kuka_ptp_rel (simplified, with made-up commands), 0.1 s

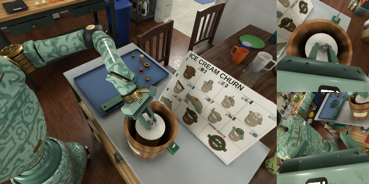R joints 86 57 -26 113 -77 112 -36, 356 -191 347, -15 82 -55, 93 -7 -37, 110. L joints 110 33 -91 94 -125 71 18, 641 79 168, 56 -32 -77, -49 -87 1, 30. Torso joints 261. Base. Camera 607 -191 686, -4 62 -78, 99 11 4

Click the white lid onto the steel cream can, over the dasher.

R: PTP_REL {A1 -0.01, A2 -0.03, A3 -0.07, A4 -0.08, A5 -0.05, A6 0.03, A7 -0.08}
L: PTP_REL {A1 -0.31, A2 0.02, A3 -0.03, A4 -0.02, A5 -0.20, A6 -0.32, A7 0.14}
L: GRIP(0.1)
